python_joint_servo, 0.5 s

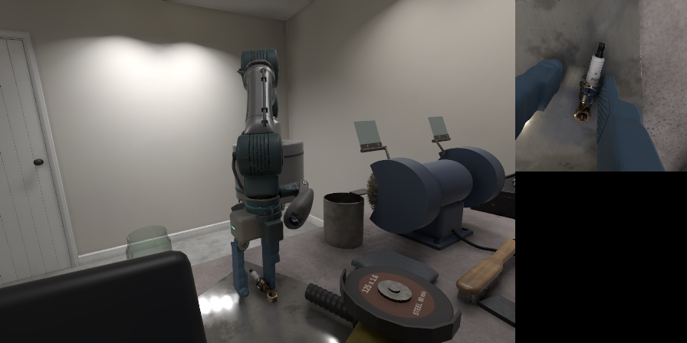R joints -15 75 55 0 50 -29, 725 191 15, 0 0 -100, -70 71 0, 44. Torso joints 386. Camera 1131 322 314, -93 -31 -19, -31 95 -6
arm.servo_j([-0.269, 1.302, 0.958, -0.002, 0.875, -0.511])
arm.gripper.move(0.044)
torso.move(0.386)

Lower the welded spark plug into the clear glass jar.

arm.servo_j([-0.263, 1.246, 1.004, 0.034, 0.886, -0.498])
